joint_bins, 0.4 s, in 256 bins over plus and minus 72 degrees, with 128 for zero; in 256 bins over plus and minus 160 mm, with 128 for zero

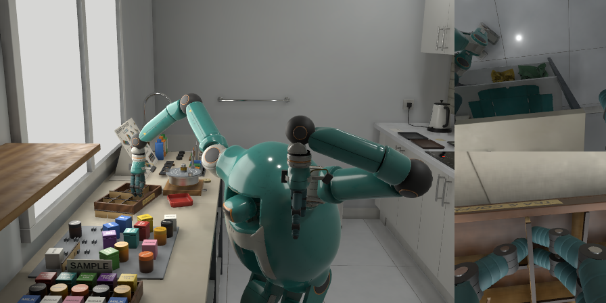R joints 57 136 -99 92 -35 50 89, 150 -697 54, 7 4 -100, 81 58 8, 0, tips 0 -8 144, 12 7 146, -12 7 146. L joints 126 117 -71 129 -53 110 88, 267 360 272, -1 0 -100, 76 65 0, 126, tips 0 75 145, 12 -74 147, -12 -74 147. Torso joints 441. Base. Camera 1132 1156 722, -61 -76 -23, -78 62 0

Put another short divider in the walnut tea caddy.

128 126 125 128 129 124 127 0 128 128 128 128 128 128 128 128 128 128 128 128 128 128 128 128 255 128 128 128 128 128 128 128 128 128 128 128 128 128
